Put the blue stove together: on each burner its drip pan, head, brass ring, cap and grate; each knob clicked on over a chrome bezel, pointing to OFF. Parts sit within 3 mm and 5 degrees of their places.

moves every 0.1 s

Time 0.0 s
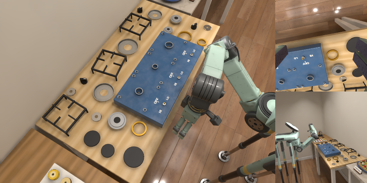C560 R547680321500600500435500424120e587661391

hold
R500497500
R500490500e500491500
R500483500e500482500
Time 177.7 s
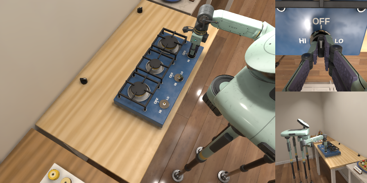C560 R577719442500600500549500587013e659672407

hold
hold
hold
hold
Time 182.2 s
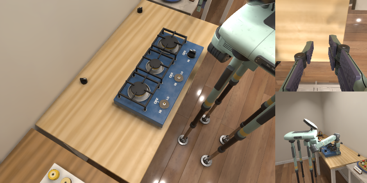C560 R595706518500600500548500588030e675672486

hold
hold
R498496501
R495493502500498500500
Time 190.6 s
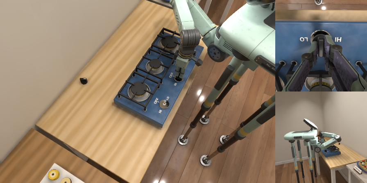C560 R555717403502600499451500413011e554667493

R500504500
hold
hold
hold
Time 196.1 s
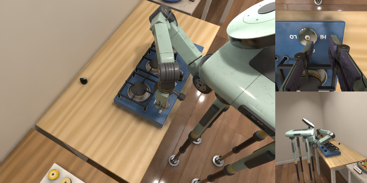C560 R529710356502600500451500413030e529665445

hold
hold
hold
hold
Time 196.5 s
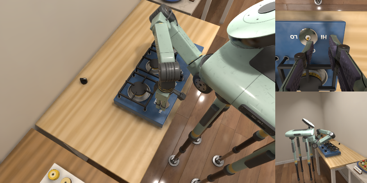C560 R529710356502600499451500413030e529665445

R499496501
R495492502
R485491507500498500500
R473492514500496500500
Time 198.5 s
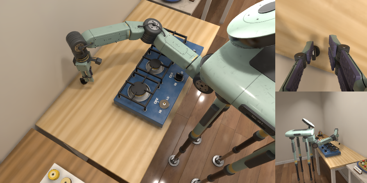C560 R435721403502600499493499400030e516680439

R461519518501495502500
R472515513501496502500
R483511507
R492508503
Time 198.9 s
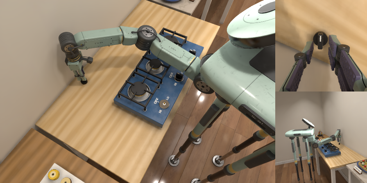C560 R425728408501600500498500400030e510684432

hold
hold
hold
hold
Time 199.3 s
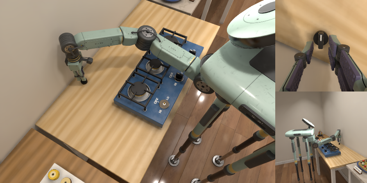C560 R424728408500600500498500400030e510685432

R499511500
R499521501500501500500
R499522501500502500500
R499516500500502500500
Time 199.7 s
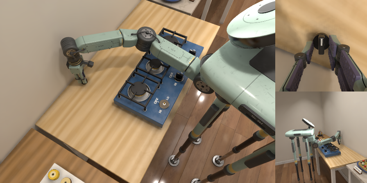C560 R424736408500600500496500400030e510688433

R500508499
R500502499
R500500500
hold
R500500500500500500470
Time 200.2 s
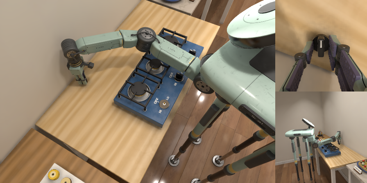C560 R424737408500600500495500400030e510689434

R500500500
hold
hold
hold
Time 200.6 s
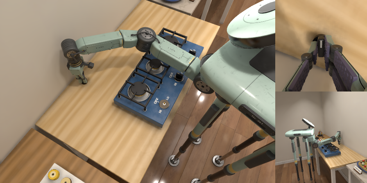C560 R424737408500600500495500400012e510689434

hold
hold
hold
R500499500
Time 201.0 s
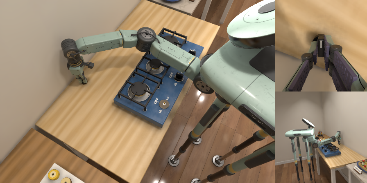C560 R424737408500600500495500400011e510689434

R501495500500501500500
R503489498500504500500
R513481495500512500500
R524475491500522500500
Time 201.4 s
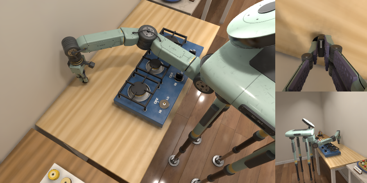C560 R428731406500600501482501402011e511686435

R535473486499532500500
R541474483499539500500
R544474482499543499500
R545474482499543499500
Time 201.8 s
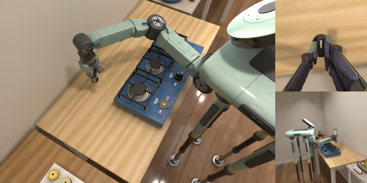C560 R446719399499600500430499428011e521678444

R544474482499542499500
R544474482499542499500
R544475482499542498500
R545475482499543498500e522478505
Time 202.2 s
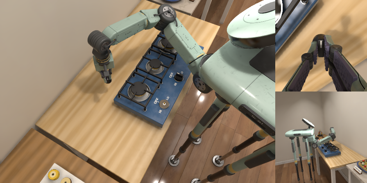C560 R465708391499600500401499483011e531668449

R545478481499543499500e521483506
R545484481500543499500e517490507
R545491481500543499500e513498508
R544497482499543499500e511501508
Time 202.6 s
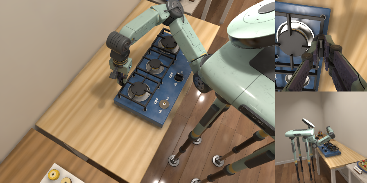C560 R485703383499600501411499546011e539663451

R545500482499543499500e510501507
R545500481499543499500e512496505
R545500481499543499500e510495503
R544499482499543499500e505498502
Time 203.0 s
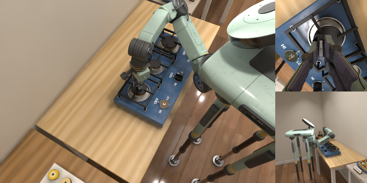C560 R504703375499600500457499590011e544661454

R544500482499542499500e501501501
R545502481499542499500e498502500
R542507482500540499500e494503499
R540514483500539499500e494502498
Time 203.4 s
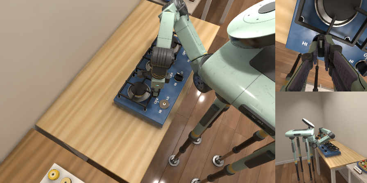C560 R523705368499600501518499598011e544661454

R533521486499532499500e492506499
R526524489499525499500e487511499
R516518493499515499500e487512499
R508511497499508499500e490511499
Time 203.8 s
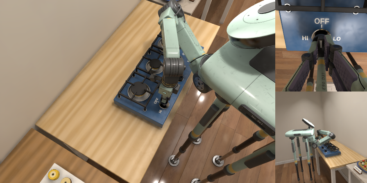C560 R533714364500600500548500588011e540664453

R503505499
hold
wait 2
R499501500
R499503499
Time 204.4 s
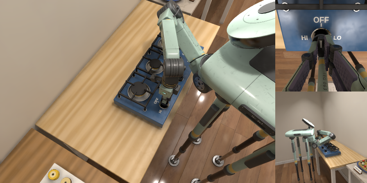C560 R533715364500600500549500587011e539666453

R500504499
R500504500
R500504501
R500504500
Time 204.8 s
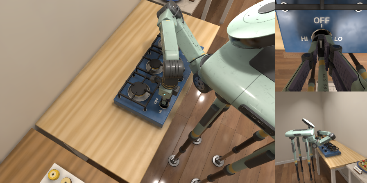C560 R533716364500600500549500587011e538667453

R500504500
R500504500
R500505500
hold
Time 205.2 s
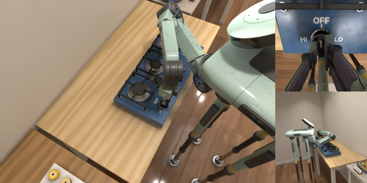C560 R533718364500600500549500587011e538667453

hold
hold
R500503500
R500506500
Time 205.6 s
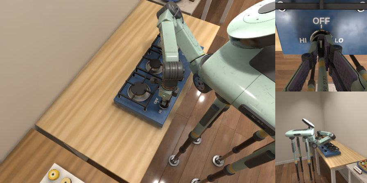C560 R533719364500600500549500587011e538667454

R500507500
R500508500
R500510500
R500512500
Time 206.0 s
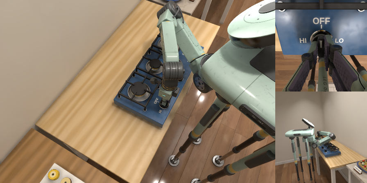C560 R533719364500600500549500587011e538667454

hold
R499512500
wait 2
R499509500
R499505500
R499503500
R499500499
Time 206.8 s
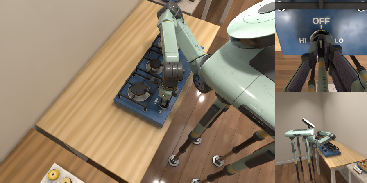C560 R533719364500600500549500587011e539667454

R499499499
R499498499
hold
hold
R500500500
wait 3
R500500500500500500515
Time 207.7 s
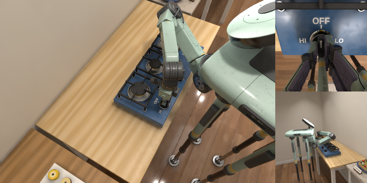C560 R533719364500600500549500587011e539667454

hold
hold
hold
hold
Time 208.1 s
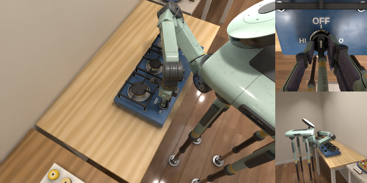C560 R533719364500600500549500587026e539667454

hold
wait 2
R500492500500500500540
R499482500500500500540
R499475500500500500540
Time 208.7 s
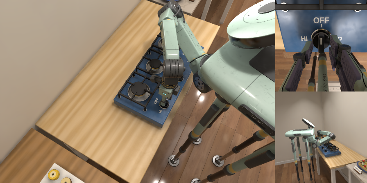C560 R533714364500600500549500587037e539666453

R500471500500500500540
R500468500500500500540e501491495
R500465500500500500540e500490493
R500464499501500500540e501487492
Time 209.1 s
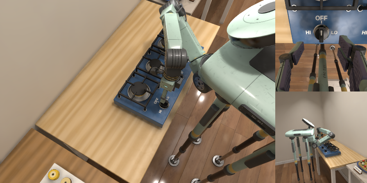C560 R533699364500600500549501587072e541661452

R500464500501500500540e502487492
R500466500500500499540
R500469500500500499535
R500476500
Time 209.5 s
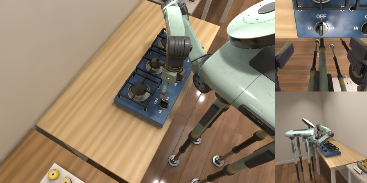C560 R533685364500600500549500587107e542656448

R500483499
R500491500
R500497500
hold
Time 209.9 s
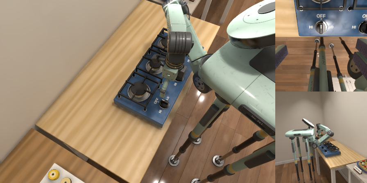C560 R533681364500600500549500587120e543654447

hold
hold
hold
hold
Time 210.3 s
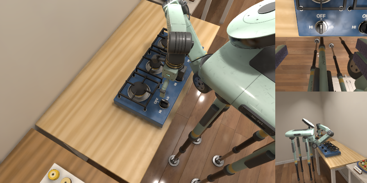C560 R533681364500600500549500587120e543654447

hold
hold
hold
hold
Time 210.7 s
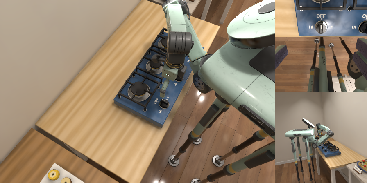C560 R533681364500600500549500587120e543654447

done
